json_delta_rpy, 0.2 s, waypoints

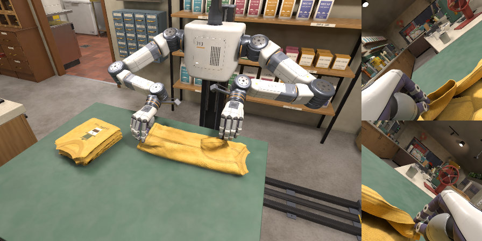R 617 -123 54, 52 0 -85, 85 0 52, 0, tips 16 42 124, 22 53 126, 2 47 124, -13 47 122, -27 49 109. L 537 183 99, 44 -1 -90, -90 -1 -44, 0, tips 15 -43 124, 22 -50 126, 3 -49 126, -13 -47 121, -28 -49 109. Base. Camera 1149 258 592, -76 -31 -58, -37 93 0

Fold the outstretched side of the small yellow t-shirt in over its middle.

{"right": {"position": {"x": -4.4, "y": 0.3, "z": -10.2}, "rotation": {"roll": 0.0, "pitch": -2.7, "yaw": 0.0}, "thumb": {"thumb_x": 5.9, "thumb_y": 43.1, "thumb_z": -27.0}, "index": {"index_x": -4.2, "index_y": -28.7, "index_z": -15.2}, "middle": {"middle_x": 2.9, "middle_y": -9.8, "middle_z": -5.7}, "ring": {"ring_x": 0.0, "ring_y": -0.1, "ring_z": 0.0}, "little": {"little_x": 0.1, "little_y": 0.0, "little_z": 0.0}}, "left": {"position": {"x": -13.9, "y": 0.3, "z": -23.4}, "rotation": {"roll": 0.1, "pitch": -2.7, "yaw": 0.0}, "grip": 0.01, "thumb": {"thumb_x": 6.7, "thumb_y": -42.4, "thumb_z": -27.1}, "index": {"index_x": -3.2, "index_y": 25.9, "index_z": -13.0}, "middle": {"middle_x": 1.9, "middle_y": 14.2, "middle_z": -8.1}, "ring": {"ring_x": 0.0, "ring_y": 0.1, "ring_z": 0.0}, "little": {"little_x": 0.1, "little_y": 0.1, "little_z": -0.1}}}
